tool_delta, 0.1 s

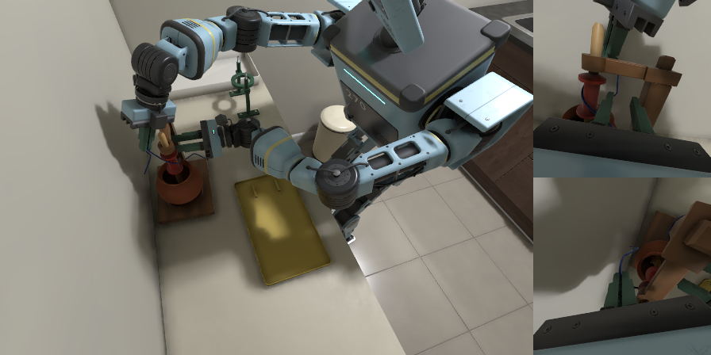R -294 518 459, -34 90 -27, 59 43 68, 3. L -239 572 516, -97 -1 -24, -24 0 97, 30. Base. Camera 765, 2 82 58, 100 -3 0

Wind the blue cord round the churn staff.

R508508505500500544498 L500499501500500500500
